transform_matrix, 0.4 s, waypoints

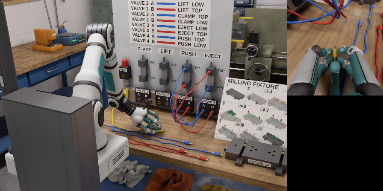R 591 -3 19, 29 -71 -64, -74 26 -62, 24, tips 0 -25 147, 23 -8 147, 7 13 146, 12 -17 93, -15 -4 148. Base. Camera -719 -664 799, 81 45 -38, 47 -88 -3
matrix: -0.605 -0.742 0.290 0.591 -0.656 0.258 -0.709 -0.003 0.452 -0.619 -0.643 0.019; gripper: 0.024; thumb: 0.000 -0.025 0.147; index: 0.023 -0.008 0.147; middle: 0.007 0.013 0.146; ring: 0.012 -0.017 0.093; little: -0.015 -0.004 0.148
base: 0.000 0.000 0.000

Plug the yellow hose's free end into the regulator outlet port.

matrix: -0.602 -0.744 0.289 0.592 -0.659 0.259 -0.706 -0.004 0.451 -0.616 -0.646 0.014; thumb: 0.000 -0.024 0.147; middle: 0.007 0.013 0.147; ring: 0.012 -0.017 0.094; little: -0.015 -0.005 0.148
